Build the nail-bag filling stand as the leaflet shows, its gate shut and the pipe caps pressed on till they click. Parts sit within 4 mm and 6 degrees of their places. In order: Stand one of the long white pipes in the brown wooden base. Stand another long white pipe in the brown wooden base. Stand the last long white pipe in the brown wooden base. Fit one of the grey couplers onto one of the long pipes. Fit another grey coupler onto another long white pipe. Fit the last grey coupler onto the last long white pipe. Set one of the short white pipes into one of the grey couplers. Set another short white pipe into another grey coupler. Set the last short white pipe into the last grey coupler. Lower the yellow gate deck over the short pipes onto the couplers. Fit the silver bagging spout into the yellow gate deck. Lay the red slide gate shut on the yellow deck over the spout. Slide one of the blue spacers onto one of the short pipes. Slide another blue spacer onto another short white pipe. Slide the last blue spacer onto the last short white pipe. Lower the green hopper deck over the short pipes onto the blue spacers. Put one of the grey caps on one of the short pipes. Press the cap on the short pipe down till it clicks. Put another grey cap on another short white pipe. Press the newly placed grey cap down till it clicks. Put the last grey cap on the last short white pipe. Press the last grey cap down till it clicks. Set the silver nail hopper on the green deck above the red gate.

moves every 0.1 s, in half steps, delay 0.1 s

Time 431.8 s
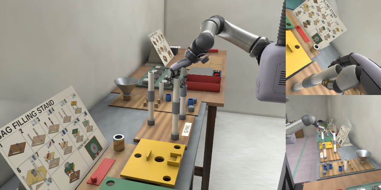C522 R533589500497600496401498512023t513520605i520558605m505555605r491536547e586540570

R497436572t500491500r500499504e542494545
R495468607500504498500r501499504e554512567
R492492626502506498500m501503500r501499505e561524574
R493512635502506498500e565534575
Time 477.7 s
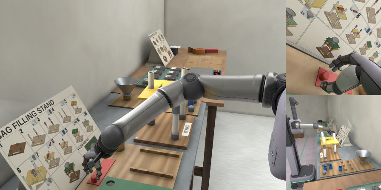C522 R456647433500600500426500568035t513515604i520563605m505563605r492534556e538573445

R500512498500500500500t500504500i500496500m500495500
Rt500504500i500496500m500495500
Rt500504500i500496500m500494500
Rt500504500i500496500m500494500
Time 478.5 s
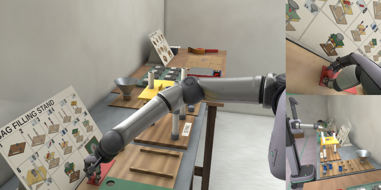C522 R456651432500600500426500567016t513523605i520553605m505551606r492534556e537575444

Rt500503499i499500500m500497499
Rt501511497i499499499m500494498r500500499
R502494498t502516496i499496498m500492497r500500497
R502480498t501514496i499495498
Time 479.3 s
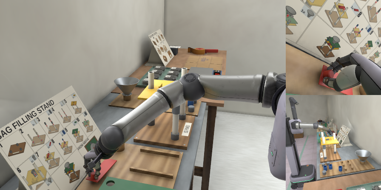C522 R456645433500600500426500567013t513525604i520552605m506550606r492534552e538572446

R536378528501468504500r500500498
R550376540501462506500m499491496r500500498
R561382550501460506500t500515495i499493498r500500498e590436597
R572392558499460506500t500517495i499492498m499490496r500501498
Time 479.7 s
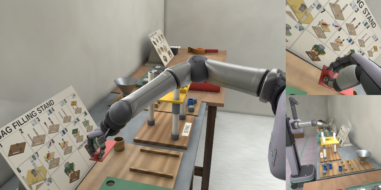C522 R461626437498600500416498555013t514525604i520551605m505549605r492534550e546560458

R577400563499458504500
R583408568501458504500
R586412572501458506500m500490495r500501499
R590420575501460506500
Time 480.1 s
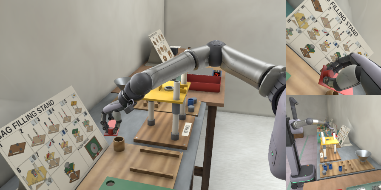C522 R473609448494600499406495533012t514525604i521551605m505549606r492535548e564552474

R591424577499460506500
R593428577501460504500e629528542
R595432580501458504500
R597436582501458504500
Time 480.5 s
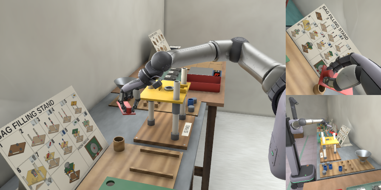C522 R488596461491600497401491511012t514525604i521551605m506549606r492536547e586552483

R597438582501458504500
R596440584501458506500
R598444584501458506500
R600448586501458506500
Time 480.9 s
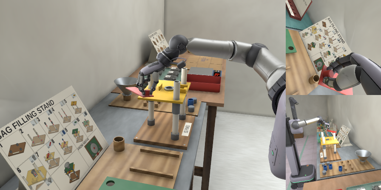C522 R504586475488599495402488487012t514525605i521551605m506549606r492536547e604559486

R600450586501458504500
R600456586501458504500
R602460587501458504500
R603468589501458504500
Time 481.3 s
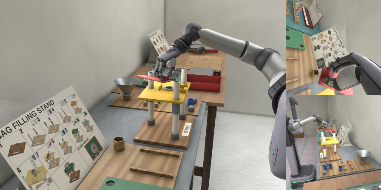C522 R521577489486599492408484464012t514525605i521551605m506549606r492536547e614563486

R603476591501460504500
R603490591501460504500
R602508589501460504500
R595538582501462504500
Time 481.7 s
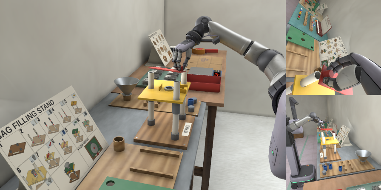C522 R538573505484598489420481443012t514525605i521551605m506549606r492536547e616564485

R580568571502468502500
R557590549502478500500
R534596530
R514584512
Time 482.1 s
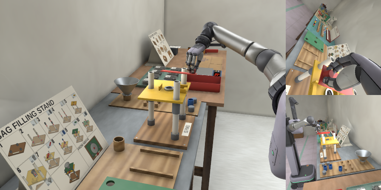C522 R552582517484598486433479429012t514525605i521551605m506549606r492536547e615564485

R506562503
R500536498
hold
hold
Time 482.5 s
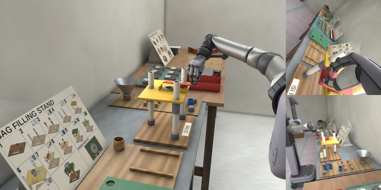C522 R554594519485598486434479428012t514525605i521551605m506549606r492536547e617566485

hold
R500498498
Rt501516495m499489494
R500498498502498500500
R498500498503496505500
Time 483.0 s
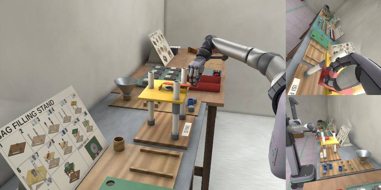C522 R554595519485598486434480428012t514525605i521551605m506549606r492536547e617566485

R496500499503492507500
R494500499505490507500
R496502499503490505500
R496504497
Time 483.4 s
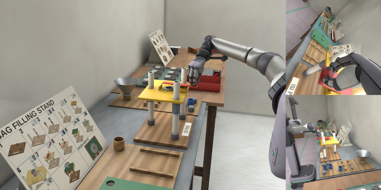C522 R554595519482598488438479424012t514525605i521551605m506549606r492536547e617566485

R498508498
R500508498500500498500
R500506502
R501504504500500498500
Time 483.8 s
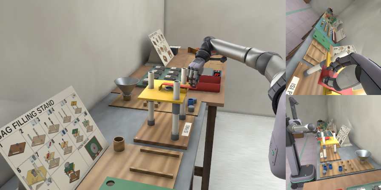C522 R554597519482598488440479423012t514525605i521551605m506549606r492536547e616566485

R501504504505500497500
R500504500515500492500
R497504495524500488500
R495504491526500486500
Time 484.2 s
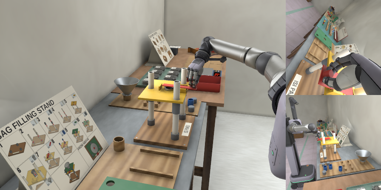C522 R554598520485599492439485422012t514525605i521551605m507549606r492536547e615566485

R495504491520500489500
R493502493511502492500
R493500495
R492498497501504496500
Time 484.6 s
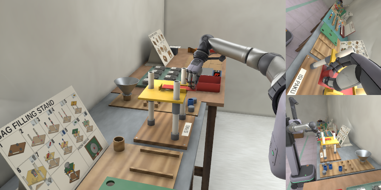C522 R553599520492600503438497421012t514525605i521551605m507549606r492536547e618567485

hold
R496498497
hold
hold
hold
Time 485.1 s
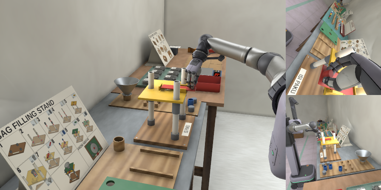C522 R552599520493600503437498422012t514525605i521551605m507549606r492536547e617566485

hold
R498498498
Rt499516495i498494498
R498500498
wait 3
R498496498t499508498i499497499m499494497
Rt500501500i501500500m500499500
R498494498t500499500i500502500m500502500
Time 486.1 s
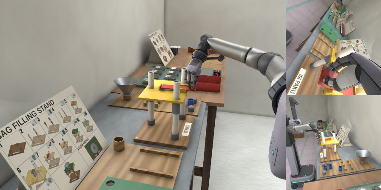C522 R552599520493600503437498422013t514524605i520551605m506549606r492536547e617566485

R500494498t500498500i500503500m500503500
R501492496t500497500i499504500m500504500
R501490496t500493500i500507500m500511500r500499502
R501474496t499486500i500515500m500517500r500499504
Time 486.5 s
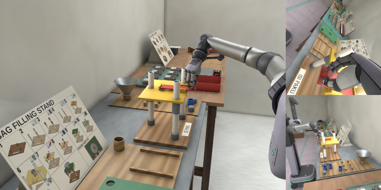C522 R552598520493600503437498422019t514522605i520554605m506552606r492536547e617566485

R498454498500502500500t499487500i500515500m499517500r500499504
R495432493498510500500m499510499r500499505
R490418484498522498500r500499504
R483420469498534498500r500500503
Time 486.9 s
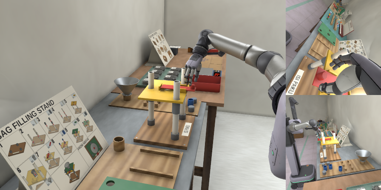C522 R552592519493600503436497423049t513509605i520570606m506570606r492534552e616565485

R473428453496542497500r500500502
R465446442496546497500
R458460433496546497500
R453474426496546497500
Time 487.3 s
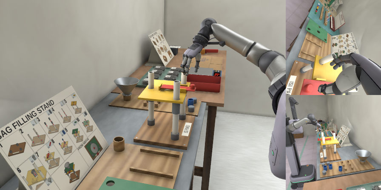C522 R548580513495600503421498439051t513507605i520571605m506571605r492534555e618565485

R452480422496546497500
R452486422496546497500
R452490422496546497500
R451492424496546497500
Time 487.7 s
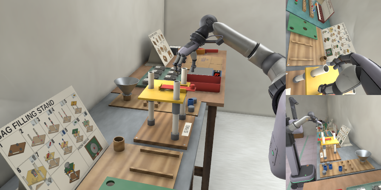C522 R540576501498600502407499462051t513507605i520571605m506571605r492534555e621567484

R453494426496544497500
R458496435496532499500
R466496444
R477498464498508500500
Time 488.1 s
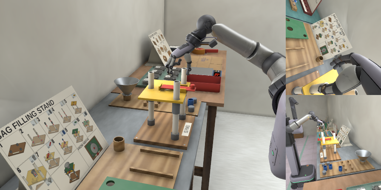C522 R533575489500600501401500486051t513507605i520571605m506571605r492534555e620566484

hold
hold
hold
hold
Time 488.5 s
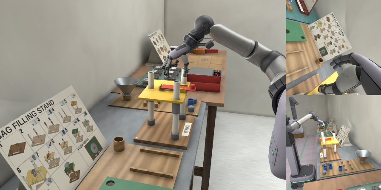C522 R530575484500600500401500490051t513507605i520571605m506571605r492534555e618565485

B500498500
B500492500
B500484500
R502500502 B500474500
B500466499
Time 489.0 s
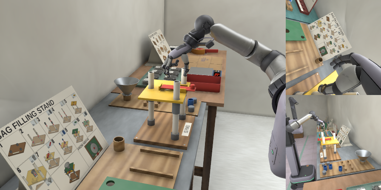C522 R531575487500600500401500490051t513507605i520571605m506571605r492534555e619565488

B500458499
B500451499
B500444499
B500439499
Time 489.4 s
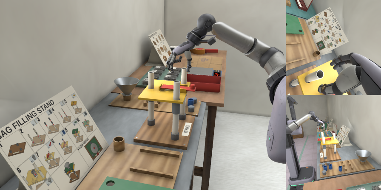C522 R536575503500600500400500490051t513507605i520571605m506571605r492534555e625565503

B500435499
B501431499
B501428499
B500426499
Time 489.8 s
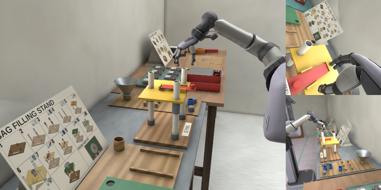C522 R545575529500600500400500490051t513507605i520571605m506571605r492534555e633565528

B500426499
B500426499
B500428499
B500431499
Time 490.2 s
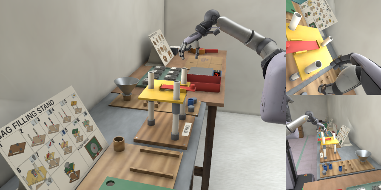C522 R555575558500600500400500491051t513507605i520571605m506571605r492534555e643565558

B500435499
B500440499
B500445499
B501452499
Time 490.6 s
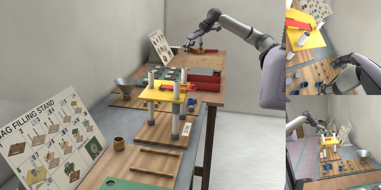C522 R564575584500600500400500491051t513507605i520571605m506571605r492534555e653565584

B500459499
B500467499
B500475500
B500484500
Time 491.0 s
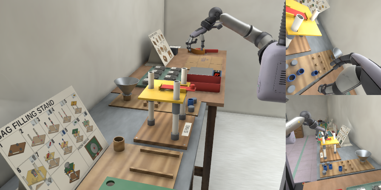C522 R570575602500600500400500491051t513507605i520571605m506571605r492534555e658565600

hold
hold
hold
R486512500 B500499500
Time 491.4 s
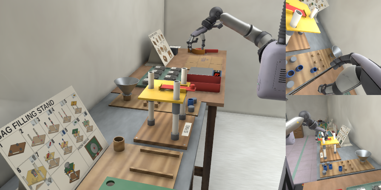C522 R572575605500600500400500491051t513507605i520571605m506571605r492534555e660565604

R470532508500498500500
R448556510500492500500
R428574507500486500500
R416588505500484500500
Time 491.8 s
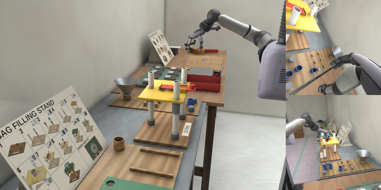C522 R568579606500600500401500490051t513507605i520571605m506571605r492534555e658564605

R412596508500482500500
R413602513500482500500
R415604513502482502500
R422610510502482502500
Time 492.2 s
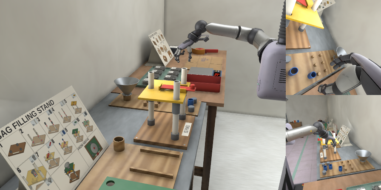C522 R553595608501600499402501480051t513507605i520571605m506571605r492534555e648560606

R428614507502482502500
R440620507500482500500
R450622506502482500500
R465624503502484500500e434546494
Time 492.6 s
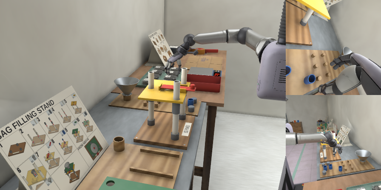C522 R541614610500600500405500469051t513507605i520571605m506571605r492534555e634560606

R476620500502486502500
R488600498
R496574499
R500542498
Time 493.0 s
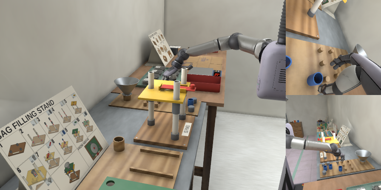C522 R536634610500600500408500461051t513507605i520571605m506571605r492534555e625567604

hold
hold
hold
R502514500t500503500i500496500m500496500
